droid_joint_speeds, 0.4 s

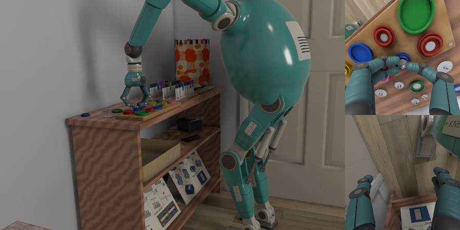R joints 12 6 -17 34 4 -23 -74, 107 -232 265, 0 1 -100, -3 100 1, 126, tips 0 -75 146, 12 74 147, -12 74 147. L joints 67 118 -97 110 -77 37 68, 267 570 750, 0 0 -100, 40 92 0, 12, tips 0 17 129, 12 -13 131, -12 -13 131. Torso joints 418. Base. Camera -676 1562 995, 60 -78 -20, -80 -60 -3

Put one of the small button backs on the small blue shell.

[0.00, 0.00, 0.00, 0.00, 0.00, 0.00, 0.00, 0.00, 0.000, 0.000, 0.000, 0.000, 0.000, 0.000, 0.000, 0.000, 0.000, 0.00, -0.01, 0.00, 0.00, 0.00, -0.01, 0.00, 1.00, 0.000, 0.008, 0.006, 0.000, -0.006, 0.005, 0.000, -0.007, 0.004, 0.000, 0.000, 0.000, 0.000]
